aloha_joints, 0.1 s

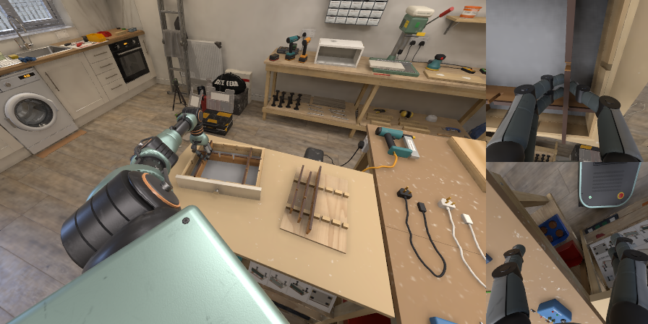R joints -32 6 141 1 -108 -87, 236 -263 61, 2 -7 -100, -1 100 -7, 126, tips 0 -75 146, 12 74 147, -12 74 147. L joints 22 58 44 55 -85 -90, 400 706 74, 2 -6 -100, -61 79 -6, 2, tips 0 10 145, 12 -9 146, -12 -9 146. Torso joints 817. Base. Head 49 45. Camera 104 63 721, 46 53 -71, 75 -66 0
[0.385, 1.006, 0.763, 0.963, -1.491, -1.576, 0.02, 0.000, 0.010, 0.145, 0.012, -0.009, 0.146, -0.012, -0.009, 0.146, -0.565, 0.103, 2.468, 0.014, -1.888, -1.521, 1.00, 0.000, -0.075, 0.146, 0.012, 0.074, 0.147, -0.012, 0.074, 0.147, 0.817, 0.000, 0.000, 0.000, 0.854, 0.789]

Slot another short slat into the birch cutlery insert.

[0.408, 0.984, 0.719, 0.935, -1.468, -1.599, 0.00, 0.000, -0.009, 0.135, 0.012, 0.007, 0.138, -0.012, 0.009, 0.136, -0.563, 0.095, 2.467, 0.006, -1.890, -1.528, 1.00, 0.000, -0.075, 0.146, 0.012, 0.074, 0.147, -0.012, 0.074, 0.147, 0.817, 0.000, 0.000, 0.000, 0.853, 0.789]
